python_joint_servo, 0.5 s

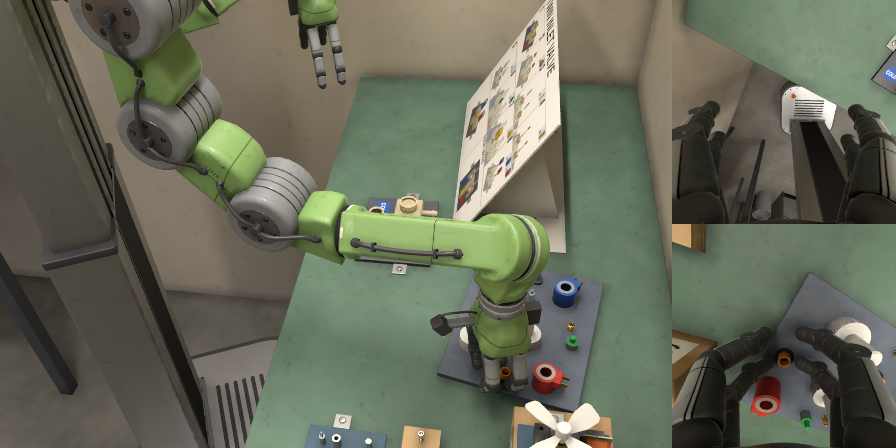R joints 35 -2 36 64 139 121 20, 428 -442 29, 0 0 -100, 12 99 0, 23, tips 18 -19 147, 18 19 147, -18 19 147, -18 -19 147. L joints 2 -57 87 84 115 154 -157, 349 205 190, 0 0 -100, 0 -100 0, 126, tips 18 74 147, 18 -74 147, -18 -74 147, -18 74 147. Torso joints 828. Base. Camera 136 -987 908, 12 72 -69, 96 -25 -9
right.servo_j([0.614, -0.040, 0.632, 1.110, 2.423, 2.106, 0.352])
right.gripper.move(0.023)
right.move_thumb(0.018, -0.019, 0.147)
right.move_index(0.018, 0.019, 0.147)
right.move_middle(-0.018, 0.019, 0.147)
right.move_ring(-0.018, -0.019, 0.147)
left.servo_j([0.030, -0.992, 1.525, 1.473, 2.007, 2.683, -2.735])
left.gripper.move(0.126)
left.move_thumb(0.018, 0.074, 0.147)
left.move_index(0.018, -0.074, 0.147)
left.move_middle(-0.018, -0.074, 0.147)
left.move_ring(-0.018, 0.074, 0.147)
torso.move(0.828)
base.move(0.000, 0.000, 0.000)

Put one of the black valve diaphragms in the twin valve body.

right.servo_j([0.612, -0.038, 0.627, 1.111, 2.429, 2.096, 0.361])
right.move_index(0.018, 0.019, 0.146)
right.move_middle(-0.018, 0.019, 0.146)
right.move_ring(-0.018, -0.019, 0.146)
left.servo_j([0.030, -0.992, 1.526, 1.472, 2.007, 2.683, -2.735])
